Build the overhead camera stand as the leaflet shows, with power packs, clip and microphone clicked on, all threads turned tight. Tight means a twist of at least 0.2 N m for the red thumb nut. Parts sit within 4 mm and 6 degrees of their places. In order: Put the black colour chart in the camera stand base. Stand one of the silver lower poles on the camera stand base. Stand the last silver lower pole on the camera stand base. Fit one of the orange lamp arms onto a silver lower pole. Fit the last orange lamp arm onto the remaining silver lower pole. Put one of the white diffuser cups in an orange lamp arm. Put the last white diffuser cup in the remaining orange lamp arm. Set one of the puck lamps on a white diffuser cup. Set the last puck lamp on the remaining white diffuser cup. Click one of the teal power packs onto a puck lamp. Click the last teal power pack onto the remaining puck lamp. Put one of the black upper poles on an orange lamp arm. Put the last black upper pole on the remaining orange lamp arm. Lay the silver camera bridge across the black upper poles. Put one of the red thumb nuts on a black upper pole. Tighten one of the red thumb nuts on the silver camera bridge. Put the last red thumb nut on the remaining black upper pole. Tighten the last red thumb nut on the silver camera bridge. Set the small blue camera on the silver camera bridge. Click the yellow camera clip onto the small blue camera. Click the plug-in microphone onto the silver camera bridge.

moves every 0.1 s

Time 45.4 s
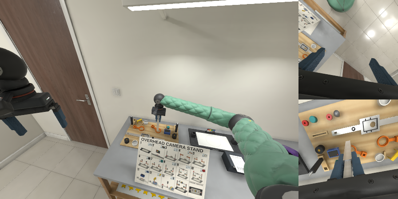C530 R523649411500600500402500522018e631601351 L408569312500600500404500471110e311538236

R550499484
R552499488
R554498491
R555498494e534482474
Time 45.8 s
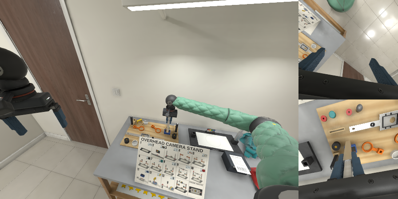C530 R544649406500600500402500522018e649596339 L408569312500600500404500471110e310538236

R555499497
R555499500
R554498502
R555498503
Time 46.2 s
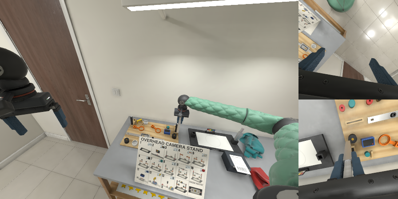C530 R567649407500600500402500522018e662587327 L408568312500600500404500471110e310538237

R557498503
R555499503
R553499503
R549501502
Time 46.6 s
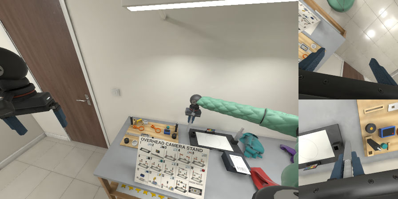C530 R591650409500600500402500522018e672579315 L408568312500600500404500471110e310538237

R542502501
R533503502
R525505501
R514505500
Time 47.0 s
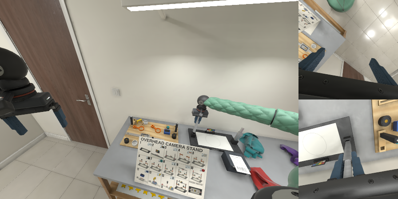C530 R604653410500600500402500522018e676575309 L407568313500600500404500471110e310539237

R505505499
hold
hold
R499498498
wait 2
